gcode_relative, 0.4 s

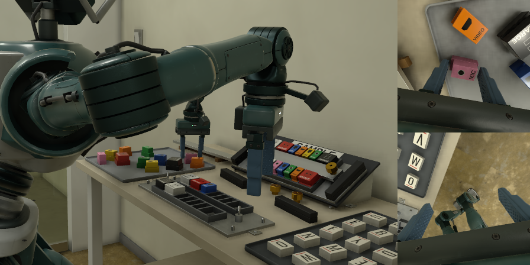R 370 -345 212, 0 0 -100, -52 -86 0, 110. L 463 522 34, -2 1 -100, -100 2 2, 50. Base. Camera 79 -1062 435, 24 95 -19, 97 -24 3

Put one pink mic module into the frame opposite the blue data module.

T2 G91 G1 X0.2 Y0.1 Z-1.3 A0.0 B0.0 C0.0 S25.8
